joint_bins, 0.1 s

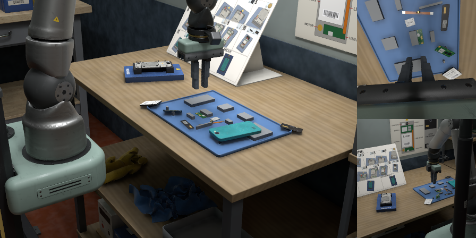R joints -16 8 -27 122 4 51 84, 421 -62 82, 0 0 -100, -99 12 0, 16. Torso joints 381. Camera -277 -1045 531, 49 77 -42, 84 -54 0

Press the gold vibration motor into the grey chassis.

137 130 125 130 131 125 111 37 128
